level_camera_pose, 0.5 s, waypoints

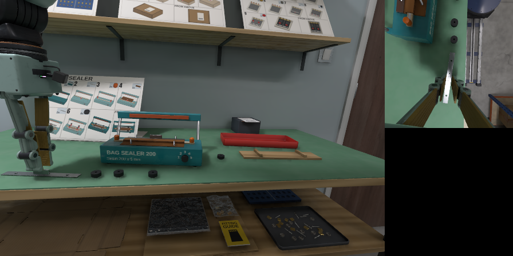R -376 193 420, 0 100 0, 1 0 -100, 20. Base. Camera 237, 1 23 97, 100 -4 0
R406548355500600500501500400020 B500500500

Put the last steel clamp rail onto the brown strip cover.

R406551355500600500501500400020
